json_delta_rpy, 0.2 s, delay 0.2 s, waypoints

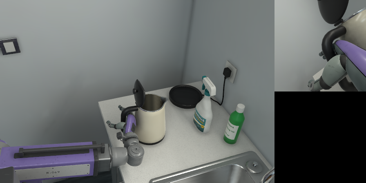R 224 -483 124, 84 50 -20, 54 -78 32, 72, tips 15 4 122, 21 91 122, 4 91 123, -12 91 120, -27 92 103. Camera -654 -288 1005, 73 -25 -64, -31 -95 1

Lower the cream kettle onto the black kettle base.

{"arm": {"position": {"x": 0.9, "y": -1.7, "z": -2.3}, "rotation": {"roll": -5.2, "pitch": 0.1, "yaw": 0.0}, "thumb": {"thumb_x": 0.0, "thumb_y": 0.5, "thumb_z": -0.9}, "index": {"index_x": 0.0, "index_y": -1.2, "index_z": 0.1}, "middle": {"middle_x": 0.0, "middle_y": -0.1, "middle_z": 0.0}, "ring": {"ring_x": -0.1, "ring_y": 0.5, "ring_z": 0.0}, "little": {"little_x": 0.0, "little_y": 0.0, "little_z": 0.2}}}
